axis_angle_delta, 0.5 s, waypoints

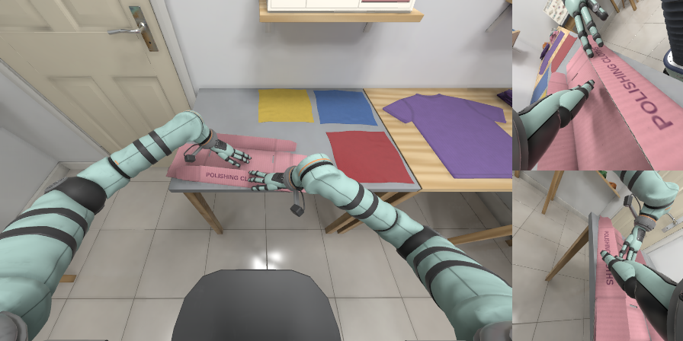R 413 -51 784, -2 -3 -100, 56 83 -4, 27, tips 47 87 63, 23 120 81, -1 133 79. L 552 115 762, 10 14 -99, -6 99 13, 25, tips 47 -87 62, 23 -120 81, 3 -129 85. Base. Head 0 45. Camera 178 1 1281, 54 0 -84, 0 -100 0

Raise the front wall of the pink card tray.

right position: 0.3 -0.1 -0.7; rotation: -0.50 0.58 -0.64 1.1; gripper: 1.2; thumb: 0.0 0.0 0.0; index: 0.0 0.0 0.0; middle: 0.1 -1.0 1.2
left position: -0.1 0.1 -0.7; rotation: 0.93 0.23 -0.27 2.6; gripper: 1.0; thumb: 0.0 0.0 0.1; index: 0.0 0.0 0.1; middle: 0.8 1.4 1.2
base: 0.0 0.0 0.0
